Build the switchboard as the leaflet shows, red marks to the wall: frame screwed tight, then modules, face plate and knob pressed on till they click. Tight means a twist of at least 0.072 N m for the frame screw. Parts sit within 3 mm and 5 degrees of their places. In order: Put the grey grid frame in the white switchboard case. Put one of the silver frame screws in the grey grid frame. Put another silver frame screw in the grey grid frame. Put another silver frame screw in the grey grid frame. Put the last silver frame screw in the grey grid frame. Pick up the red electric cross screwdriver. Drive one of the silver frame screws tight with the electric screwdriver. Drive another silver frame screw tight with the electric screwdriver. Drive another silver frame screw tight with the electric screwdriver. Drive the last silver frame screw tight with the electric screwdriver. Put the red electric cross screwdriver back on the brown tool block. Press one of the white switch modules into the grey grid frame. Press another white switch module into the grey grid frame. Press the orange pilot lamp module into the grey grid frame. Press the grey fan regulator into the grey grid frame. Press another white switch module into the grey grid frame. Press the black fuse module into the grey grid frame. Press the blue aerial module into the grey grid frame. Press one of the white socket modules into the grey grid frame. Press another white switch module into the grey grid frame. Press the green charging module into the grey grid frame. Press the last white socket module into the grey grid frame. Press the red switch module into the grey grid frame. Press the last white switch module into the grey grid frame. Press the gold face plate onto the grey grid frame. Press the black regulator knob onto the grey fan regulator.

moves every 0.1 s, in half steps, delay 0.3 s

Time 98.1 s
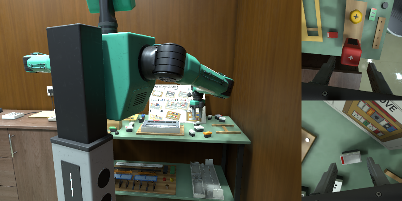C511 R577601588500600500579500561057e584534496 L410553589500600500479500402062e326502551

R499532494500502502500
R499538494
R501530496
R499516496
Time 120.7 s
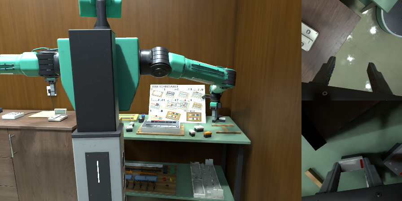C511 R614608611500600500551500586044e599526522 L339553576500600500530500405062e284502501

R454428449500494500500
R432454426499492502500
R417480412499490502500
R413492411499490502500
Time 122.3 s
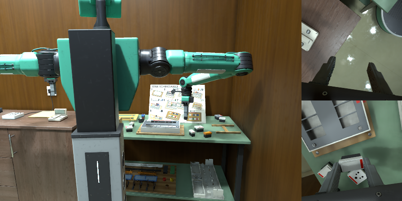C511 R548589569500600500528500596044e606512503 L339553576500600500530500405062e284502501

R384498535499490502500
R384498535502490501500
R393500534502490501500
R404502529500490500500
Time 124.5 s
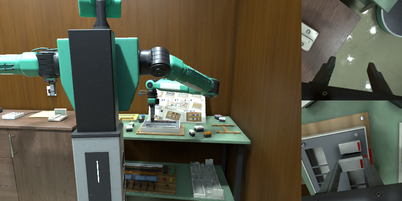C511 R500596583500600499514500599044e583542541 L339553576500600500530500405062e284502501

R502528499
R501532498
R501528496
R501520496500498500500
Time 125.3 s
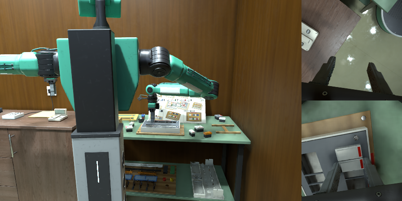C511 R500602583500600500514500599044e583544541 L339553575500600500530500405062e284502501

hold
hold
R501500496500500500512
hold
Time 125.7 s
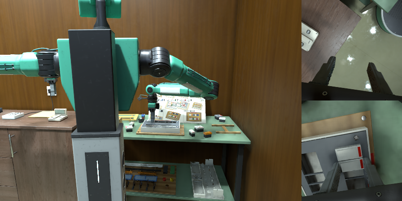C511 R500602583500600500514500599044e583544541 L339553576500600500530500405062e284502501

hold
hold
R502494499
R504476499
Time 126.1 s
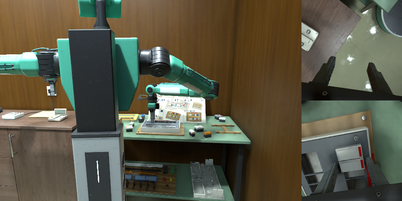C511 R500603583500600500514500599056e583544540 L339553576500600500530500405062e284502501

R512458493500504500500
R543462475500518500500
R580476454500532500500
R606490441500540500500
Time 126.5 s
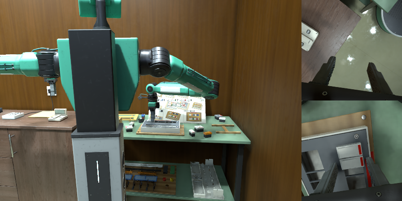C511 R501598582500600500515500599056e584542540 L339553576500600500530500405062e284502501

R612496436499544502500
R612498436499544502500
R614498437500544500500
R612500436500544500500
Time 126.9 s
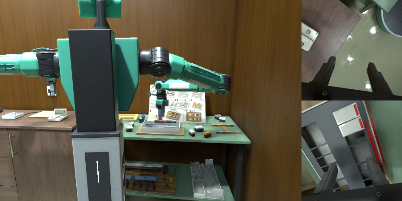C511 R520595572500600500540500591056e598531521 L339553575500600500530500405062e284502501

R612500436500544500500
R614498435498546499500
R614498435498546499500
R612498436500544500500e490398418
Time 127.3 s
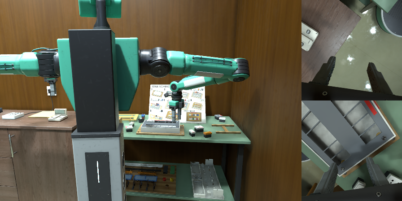C511 R544595559500600500567500574056e607508498 L339553576500600500530500405062e284502501

R612500436500544500500
R605504441500542500500
R594510448501536498500
R560522465501522498500
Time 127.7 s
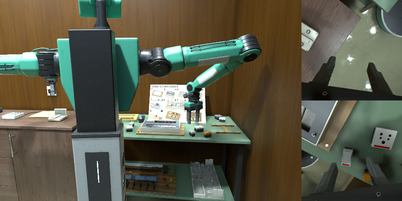C511 R567595545499600500587500548056e606485481 L339553576500600500530500405062e284503501

R528532481498512499500
R508524494
hold
hold
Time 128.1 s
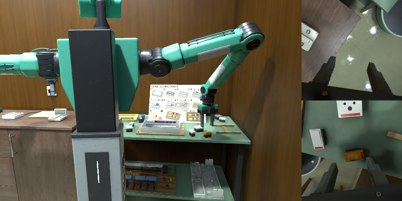C511 R581600537500600500595500531056e604478477 L339553576500600500530500405062e284503501

R499498498
hold
hold
hold
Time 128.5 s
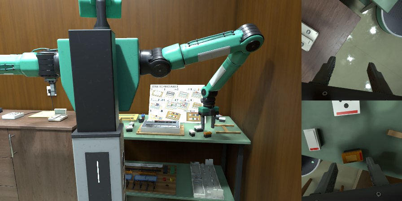C511 R581601537500600500595500531056e604479477 L339553576500600500530500405062e284503501

R498500499
hold
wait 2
R502516499502498501500
R504532499
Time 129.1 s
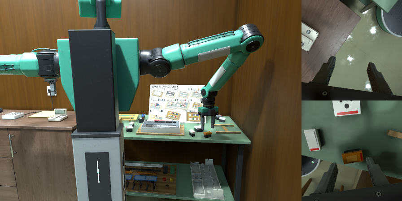C511 R581601538500600500595500531056e604479477 L339553576500600500530500405062e284503501

R502536499500498500500
R500530500
R501518498
hold
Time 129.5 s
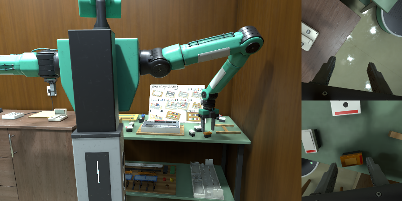C511 R582606538500600500595500532056e605482480 L339553576500600500530500405062e284503501

hold
hold
hold
R500498500500500500472
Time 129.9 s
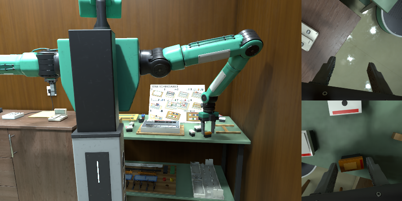C511 R582609538500600500595500532056e605484481 L339553576500600500530500405062e284503501

hold
hold
hold
R499496498
R499478498
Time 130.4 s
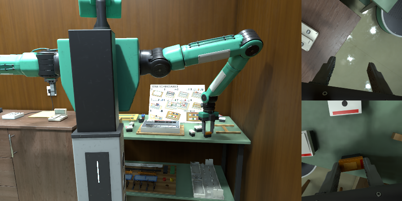C511 R582609538500600500595500532044e605484481 L339553576500600500530500405062e284503501

R498456499
R491432504500496500500
R478416512500490500500e489468468
R449428527500478500500
R421452544500468500500
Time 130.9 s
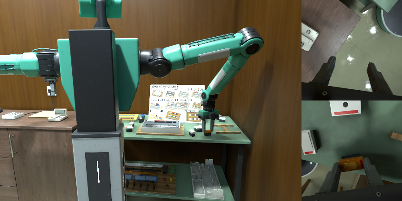C511 R582603538500600500595500533044e604479478 L339553576499600500530500405062e284503501

R403478553500460500500
R397492560500456500500
R395500559501456502500
R398500558502458501500
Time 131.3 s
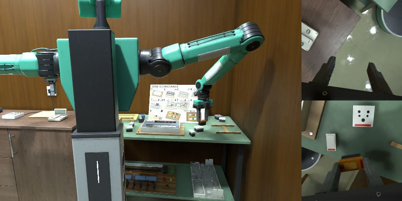C511 R569590545500600500587500548044e605483480 L339553575500600500530500405062e284503501

R399498556502458501500
R396498558500456500500
R398500558500458500500e472616606
R396500559500456500500e462604612
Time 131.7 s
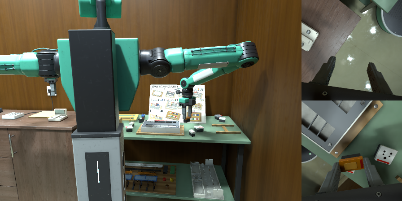C511 R548590558500600500568500573044e607505497 L339553576499600500530500405062e284503501

R396498558502456501500e447594612
R397498556502458501500
R406500552502462501500
R418504545500466500500
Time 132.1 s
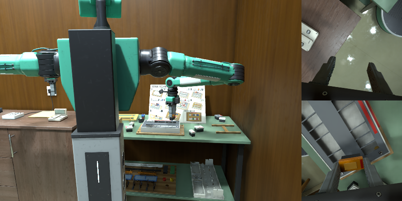C511 R526590571500600500542500591044e600528519 L339553576499600500530500405062e284502501

R446514528500478500500
R473524513502488501500
R493520502
hold
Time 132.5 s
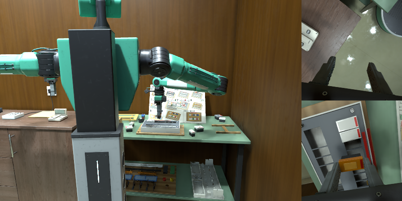C511 R508590581500600500517500599044e588540536 L339553576500600500530500405062e284502501

hold
hold
R502504499
R505510497
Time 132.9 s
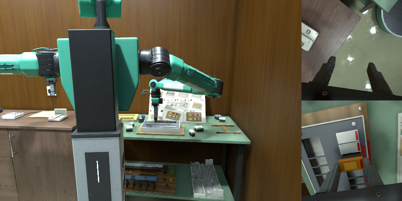C511 R506594582500600501514500599044e587541536 L339553576500600500530500405062e284502501

R503518497
R501522496
R501526498
R502524501500500500500
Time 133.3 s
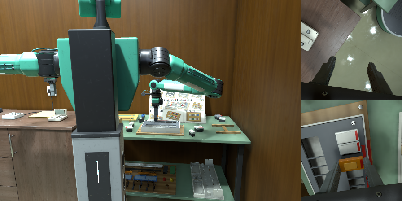C511 R506596582500600500514500599044e587541536 L339553576500600500530500405062e284502501

R501528498
R501532498
R501528498
R501522498
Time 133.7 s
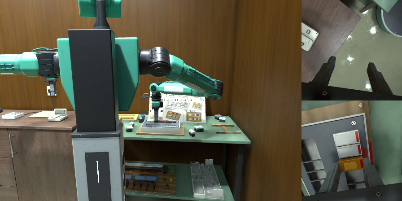C511 R506601582500600500514500599044e587543535 L339553576500600500530500405062e284502501

R501510498
R501500498
hold
R501498498
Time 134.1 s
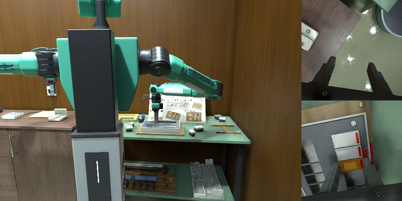C511 R506602582500600500514500599044e586544535 L339553575500600500530500405062e284502501

hold
hold
R501498498500500500512
hold
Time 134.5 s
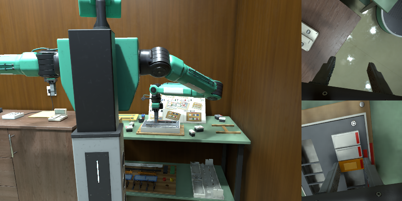C511 R506602582500600500514500599044e586544535 L339553576500600500530500405062e284502501

hold
hold
R501496498
R501484498
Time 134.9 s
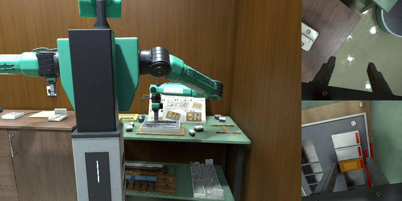C511 R506602582500600500514500599056e586544535 L339553576500600500530500405062e284502501

R501472498
R501466498
R501468498
R501478498
hold
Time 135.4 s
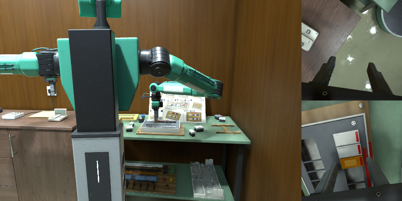C511 R506598582500600500514500599056e587542536 L339553576500600500530500405062e284502501

hold
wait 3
R502500499
hold
hold
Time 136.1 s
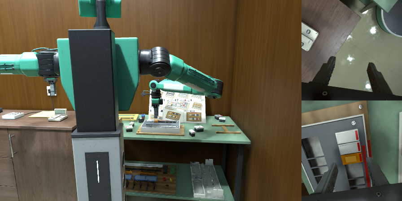C511 R506595582500600500514500599056e587542536 L339553576500600500530500405062e284502501

R501498496
hold
B500500502
B499497511
B499492528
B498488544
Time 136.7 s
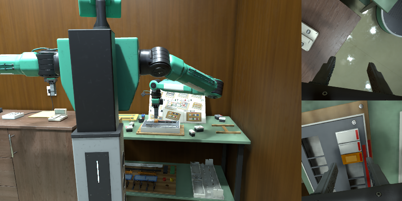C511 R506595582500600500514500599056e587542536 L339553575500600500530500405062e284502501

B498486552
B497487548
B498490535
hold
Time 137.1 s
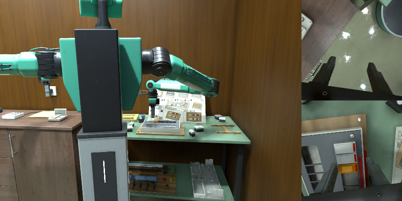C511 R498595587500600500503500600056e583542551 L332553563500600500540500408062e285502482

hold
hold
hold
hold
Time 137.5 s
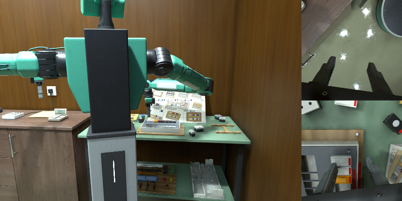C511 R493595590500600500497500600056e580542559 L330553555500600500546500411062e288502472

hold
hold
hold
R508476497500502500500
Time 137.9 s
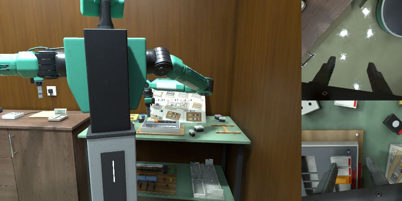C511 R493595590500600500497500600056e580542559 L329553555500600500546500411062e287502472

R521454494500506500500
R554452489500514500500
R589468481500522500500
R614482476500530500500
R621494475500532500500
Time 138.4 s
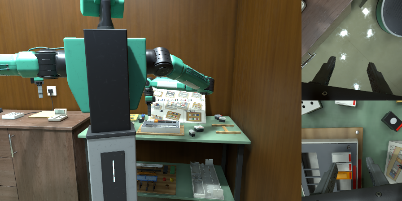C511 R496589589500600500500500600056e585537556 L329553555500600500546500411062e287502472

R626498479500534500500
R626500483500534500500
R626498488500536500500
R624498492500536500500
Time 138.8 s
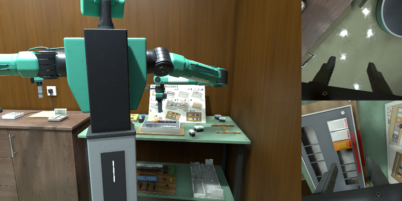C511 R519586585500600500521500598056e601520536 L330553555500600500546500411062e287502472

R625498499500536500500
R628500507500536500500
R624500514500536500500
R624500520500536500500e501466465
